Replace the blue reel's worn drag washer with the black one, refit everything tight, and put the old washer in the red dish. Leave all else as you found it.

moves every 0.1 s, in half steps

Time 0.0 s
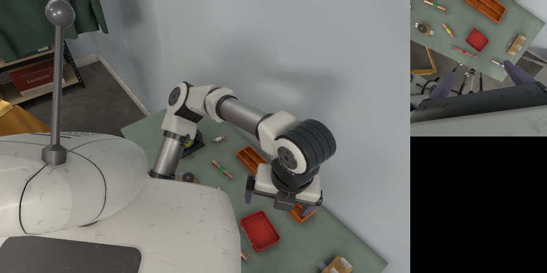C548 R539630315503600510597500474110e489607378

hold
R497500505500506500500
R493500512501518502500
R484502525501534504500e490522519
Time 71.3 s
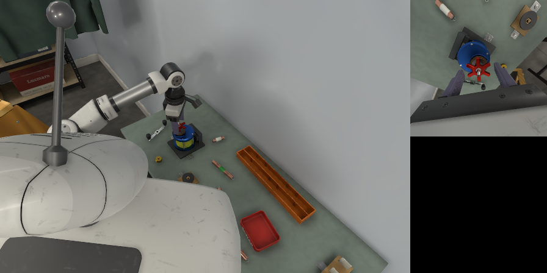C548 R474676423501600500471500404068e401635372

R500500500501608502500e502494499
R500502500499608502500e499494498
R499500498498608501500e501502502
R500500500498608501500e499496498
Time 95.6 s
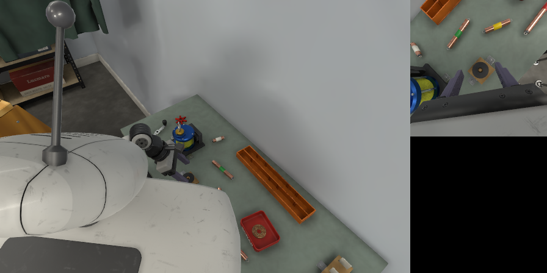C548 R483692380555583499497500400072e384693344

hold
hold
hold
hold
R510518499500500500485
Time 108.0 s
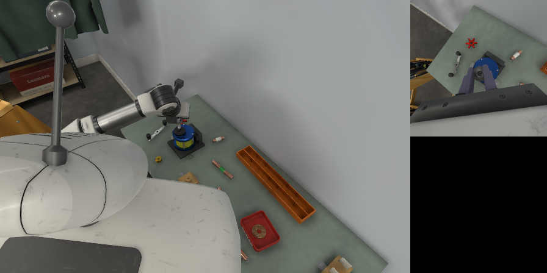C548 R475665425506583555599500488021e390642362

R500526500
R500536500
R500544500
R500544500
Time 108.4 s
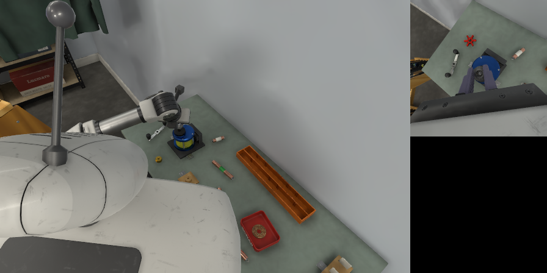C548 R475672425506583555599500488021e389646362

R500540500
R500522500
hold
R500500500
hold
R500500500500500500514
hold
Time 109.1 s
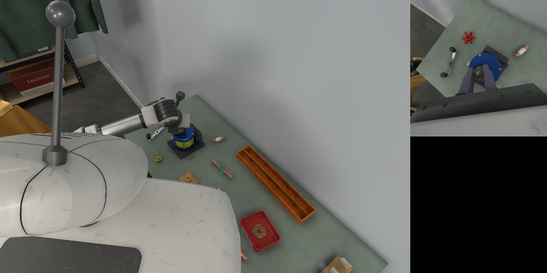C548 R475678425506583555599500488021e388649362

hold
hold
hold
hold
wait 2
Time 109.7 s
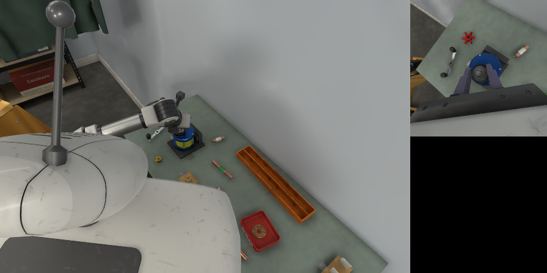C548 R475678425506583555599500488035e388649362

R500482500
R500462500
R500446500
R501442504498502501500
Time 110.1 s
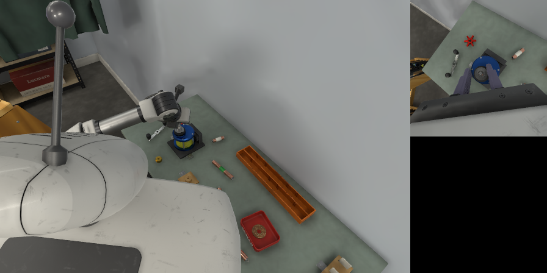C548 R475669425506583555599500488035e389645362

R499444519488504503500
R497456538479506506540
R495488561471508508540
R494526580469508508540e549502553
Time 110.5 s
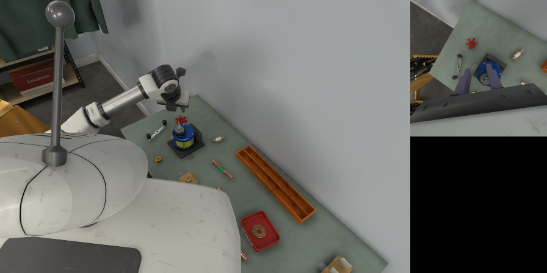C548 R474663435505592540598502483036e395639368

R492552587469508508540e550520555
R493568583471508508540
R493576576474508505500
R494582572476508504500
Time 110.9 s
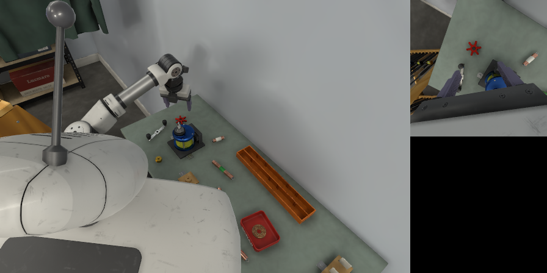C548 R472678452503598519597502476083e406643379

R494586566476508504500
R496586557476508504500
R496574540480506503500
R496558526486504504500
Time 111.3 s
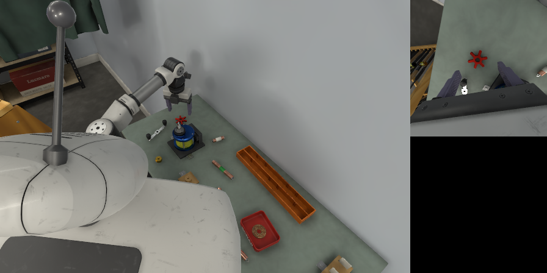C548 R472694462501600502596500471083e418649388

R499538513492502502500
R501520504
R500508500
hold
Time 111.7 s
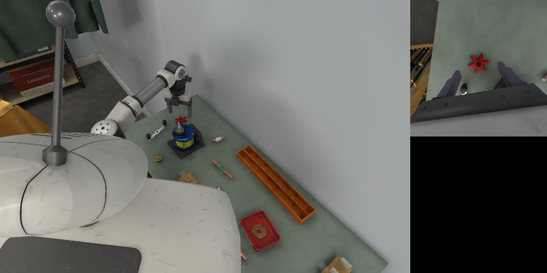C548 R472698463500600500595500470083e420652389

hold
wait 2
R500520500500502500485
R501540502500504500500
R501544502
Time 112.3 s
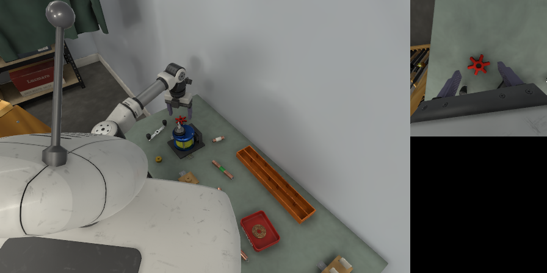C548 R472702463500600500595500469083e420654389

R501532502
R500518500
hold
hold
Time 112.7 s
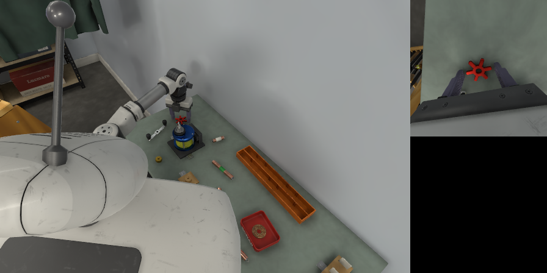C548 R472707464500600500595500469068e420656389

R500498500500500500476
hold
R500500500
hold
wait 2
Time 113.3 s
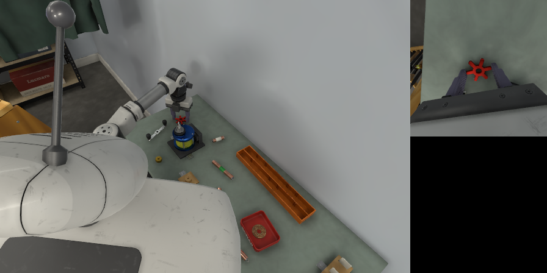C548 R472707464500600500595500469057e420656389

R500492500
R499480498
R501460487500496500500
R501442473500492500500
